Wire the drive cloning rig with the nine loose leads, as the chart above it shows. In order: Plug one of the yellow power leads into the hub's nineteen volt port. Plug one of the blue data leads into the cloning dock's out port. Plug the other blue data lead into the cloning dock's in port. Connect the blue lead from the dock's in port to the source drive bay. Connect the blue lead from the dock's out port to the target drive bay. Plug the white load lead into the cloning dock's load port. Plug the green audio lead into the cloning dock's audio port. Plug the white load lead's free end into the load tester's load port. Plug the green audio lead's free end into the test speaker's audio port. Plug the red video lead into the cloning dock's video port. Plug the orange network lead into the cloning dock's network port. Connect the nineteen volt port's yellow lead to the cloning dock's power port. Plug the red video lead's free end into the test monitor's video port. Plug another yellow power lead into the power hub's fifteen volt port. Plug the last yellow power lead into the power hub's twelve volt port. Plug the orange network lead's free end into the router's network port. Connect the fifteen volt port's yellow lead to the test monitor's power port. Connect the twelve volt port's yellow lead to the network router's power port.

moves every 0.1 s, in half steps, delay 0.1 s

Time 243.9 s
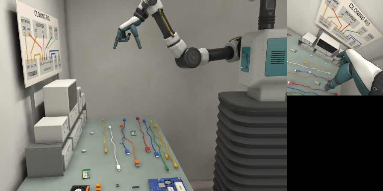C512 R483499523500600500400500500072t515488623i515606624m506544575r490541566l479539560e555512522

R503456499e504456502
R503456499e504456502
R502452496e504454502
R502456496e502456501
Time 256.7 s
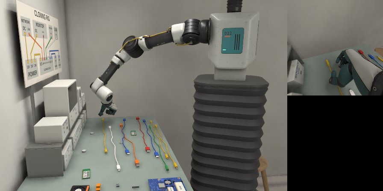C512 R438604595457586528554500584017t517525606i517570607m506544574r490540566l478539560e489499571

R488544538
R498540514
R503524499
hold
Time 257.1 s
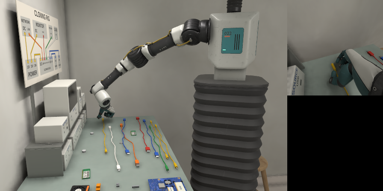C512 R435612603457586528554500584017t517525606i517570607m506544574r490540566l478539560e495513574

hold
hold
hold
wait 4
R504492495
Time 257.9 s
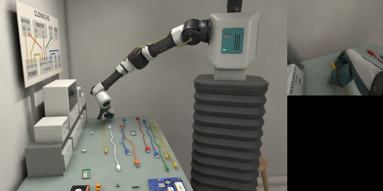C512 R435613602457586528554500584017t517525606i517570607m506544574r490540566l478539560e496515573

R505490493
hold
R503492497
hold
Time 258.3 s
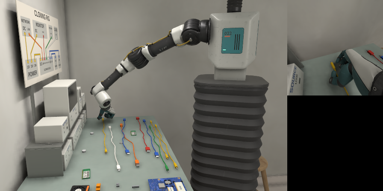C512 R435612602457586528554500584017t517525606i517570607m506544574r490540566l478539560e496514573

hold
Rt500502500i500498500
R503496499500502500500t500503499i500497499m500500499l501500499
R501498503500506500500t500501500i500499500m501500500l501500500
R499500506501508503500t501504499i501496499m500500499l500500499
R499502508501508503500t500499501i500500501m500500501
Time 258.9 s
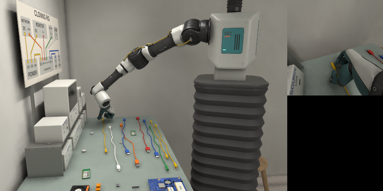C512 R435613603458586529556500583014t517527606i517568607m507543574r490540566l479539560e496515573

R499502506500508500500t500499500l500499500
R499502506500508500500l500500501
R499502506500508500500
R502502505502508501500
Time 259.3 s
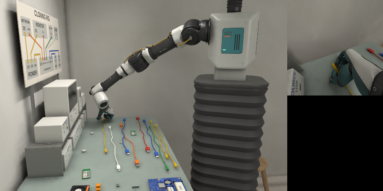C512 R434614605459586531560500580014t517526606i517567608m506543575r490540566l479539560e496519570

R503502503
R504504502
R504506500
R503506497499502502500
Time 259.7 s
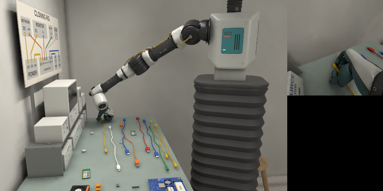C512 R434616606460586533563500578014t517526606i517567608m506543575r490540566l478539560e496523566

R503504497
R503506497500500500500
R505506498
R506492496500500500500
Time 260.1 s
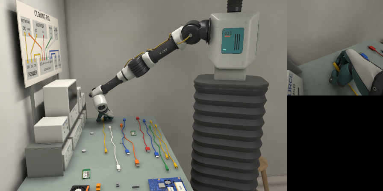C512 R433618606460586533563500577014t517526605i517568607m506543575r490540566l478539560e496525562

Rt500500501
R505492498t500500501
hold
hold
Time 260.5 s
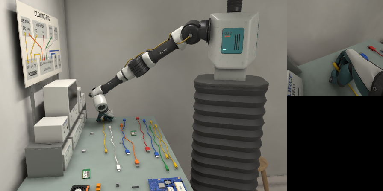C512 R434618606460586533563500577014t517526606i517568608m506543575r490540566l478539560e496525562

hold
R507494494500498500500
R509494493t500505500i500495500
hold
Ri501495500
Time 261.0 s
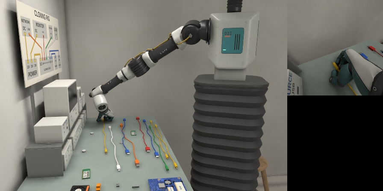C512 R434618605460586532563500578013t518527607i517567608m506543575r490540566l478539560e497525564

Ri501495500
Ri501495500
Rt500502500i500495500
Rt500503500i500495500
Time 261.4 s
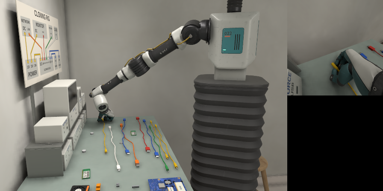C512 R434618605460586532563500578006t518531606i518561608m506543575r490540566l478539560e497524564

Rt500500499i500498499m500500499
Rt500503498i501496497m500500497r500500498l501500498
R504496495t501507496i502493495r500500497l501500497
Rt501505498i501496498m500500497
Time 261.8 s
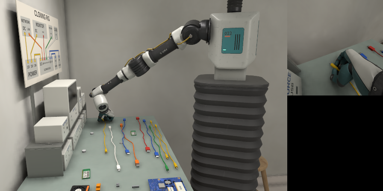C512 R434618605460586532563500578003t518532606i518558608m506543573r490540565l479539560e497525564

Rt500503500i500497500m500500497r500500497l501500497
R505492498t500502500m500500497r500500497
Ri500497499m500500497l500500498
Rt500503499m500500497r500500497l500500498
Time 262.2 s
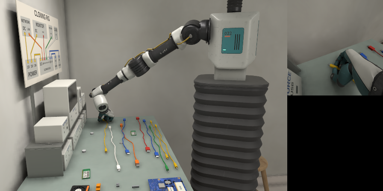C512 R434618605460586532563500578000t518535605i519556608m506544570r491540561l479539556e497525564

Rt500502499m500500497l500500498
Rm500500497r499501498l500501498
Rr499501498
Rm500501498l500501499
hold
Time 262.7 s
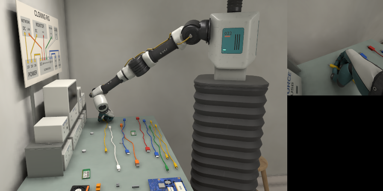C512 R434618605460586532563500578000t518535605i519556608m507544564r490541558l478540553e497525564

Rr500502499l500501499
R503492497
R504482495500508500500i501497498m500500499l500501499
R505466489500516500500t500504499i501495498r500501499
R506444472500520500500
R509426454502516501500
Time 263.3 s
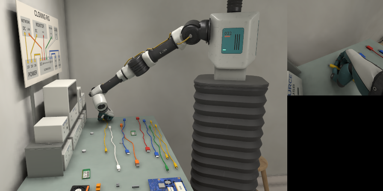C512 R434616605462586534566500575000t518535605i519556608m507545563r490543557l478542552e496523564

R512414438t501505498i501494497
R516412428500504500500t501507497i501493496
R517422425500506500500t502508497i502492496
R517436431500510500500t502509496i502491495
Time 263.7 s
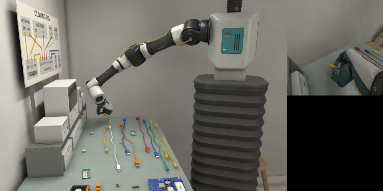C512 R436602594463585537572500570000t517535606i519555608m507545563r490543556l478542551e491508570

R512456442498514499500t502510496i502490494
R509472458498514499500t502510495
R508486477498510499500i500489493
R506492492t502507496i498492495l500500499
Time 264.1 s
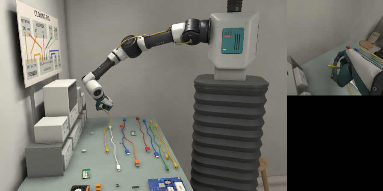C512 R438593583467586540577500564000t517535606i522555608m507545563r490543556l478542551e487499567

R503494497500502500500t502505497i497495496m500501499
hold
Ri499495497
Rt501504498
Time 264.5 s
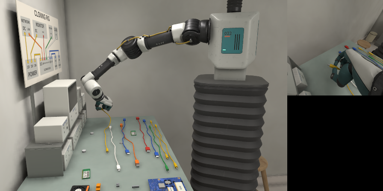C512 R438593582468586540578500562000t518535606i520555608m506545562r490543556l478542551e487500566

hold
R504492500
R506492502
hold
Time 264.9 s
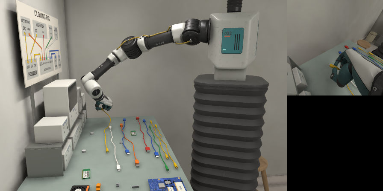C512 R438593582468586540578500562000t518535606i519555608m507546562r490543556l478542550e487500566

hold
hold
B502501501
B509506504
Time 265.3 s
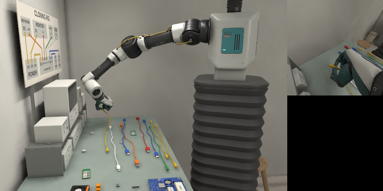C512 R439593583468586540578500562000t518535606i519555608m507546562r490543556l478542550e487499566

B520512508
B530518512
B538524516
B543528519
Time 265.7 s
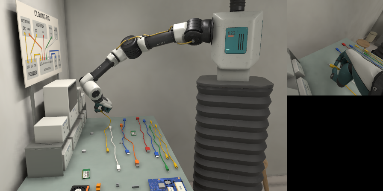C512 R439593568467586539577500564000t518535606i519555608m507546562r490543556l478542550e488499555

B547530521
B549531521
B548530521
B544528519
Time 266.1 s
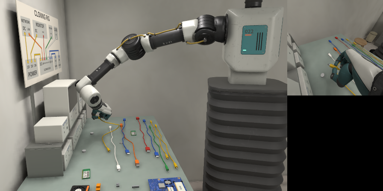C512 R443593535465586537573500569001t518535606i519555608m507546562r490543556l478542550e492499527

B538524517
B530519513
B521513510
B511507505
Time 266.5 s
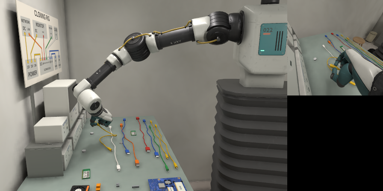C512 R447593510463586536569500572001t518535606i519555608m507546562r490543556l478542550e496500503

hold
hold
hold
hold
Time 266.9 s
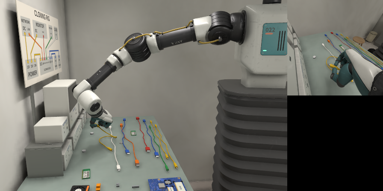C512 R447593508463586535569500572001t518535606i519555608m507546562r490543556l478542550e498500499

hold
hold
hold
hold
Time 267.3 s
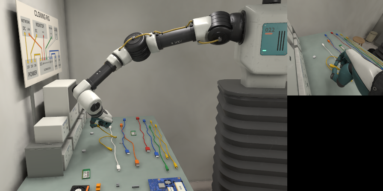C512 R447593507463586535569500572001t518535606i519555608m507546562r490543556l478542550e497499498

R505498493500492500500
R507502483500482500500
R510506472500470500500
R511510465500462500500
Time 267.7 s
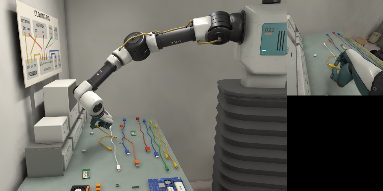C512 R447594506460586532563500577001t518535606i519555608m507546562r490543556l478542550e497499498

R511514459500456500500m500500501
R511514455500452500500t501506498i501494496
R511516455500450500500t501504499i501495497
R511516455500450500500t501505499
